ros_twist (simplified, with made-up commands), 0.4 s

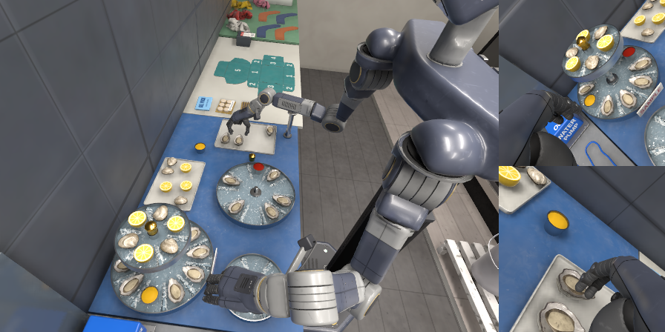R 494 -421 76, 0 1 -100, 100 -5 0, 56, tips 15 11 124, 24 82 125, 6 82 126, -10 41 66, -21 39 60. L 394 389 304, 0 0 -100, -94 34 0, 96, tips 15 12 123, 21 -106 124, 4 -106 125, -13 -107 122, -28 -104 102. Base. Camera 393 577 910, 2 -68 -73, -99 -10 6

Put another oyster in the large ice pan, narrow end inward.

right_twist: {linear: {x: -0.006, y: 0.002, z: -0.085}, angular: {x: -0.01, y: 0.00, z: -0.03}}
right_gripper: {position: 0.056}
right_thumb: {thumb_x: 0.000, thumb_y: 0.000, thumb_z: 0.000}
right_index: {index_x: 0.000, index_y: 0.000, index_z: 0.000}
right_middle: {middle_x: 0.000, middle_y: 0.000, middle_z: 0.000}
right_ring: {ring_x: 0.000, ring_y: 0.000, ring_z: 0.000}
right_little: {little_x: 0.000, little_y: 0.000, little_z: 0.000}
left_twist: {linear: {x: 0.000, y: 0.000, z: 0.000}, angular: {x: 0.00, y: 0.00, z: 0.00}}
left_gripper: {position: 0.096}
left_thumb: {thumb_x: 0.000, thumb_y: 0.000, thumb_z: 0.000}
left_index: {index_x: 0.000, index_y: 0.000, index_z: 0.000}
left_middle: {middle_x: 0.000, middle_y: 0.000, middle_z: 0.000}
left_ring: {ring_x: 0.000, ring_y: 0.000, ring_z: 0.000}
left_little: {little_x: 0.000, little_y: 0.000, little_z: 0.000}
cmd_vel: {linear: {x: 0.000, y: 0.000}, angular: {z: 0.000}}
